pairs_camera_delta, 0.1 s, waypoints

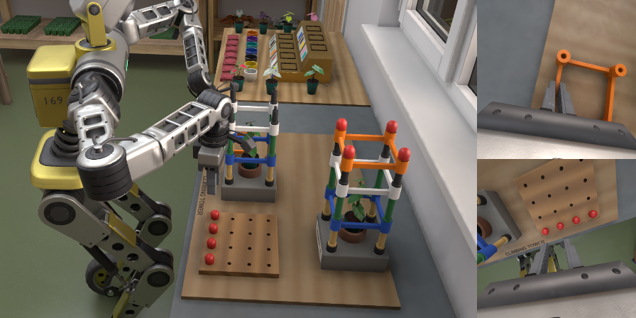R -59 60 1142, -3 83 56, -17 54 -82, 30. L -17 -92 1608, 50 73 47, -4 56 -83, 7. Base. Camera 854, 3 -83 -56

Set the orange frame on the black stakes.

R: position x=+0 y=-1 z=-1 rotation rx=+0.4 ry=+0.4 rz=-0.5 | L: position x=+2 y=-48 z=-33 rotation rx=-0.1 ry=+0.0 rz=-0.1 grip=-7 | base forward=+0 left=+0 turn_left=+0.0
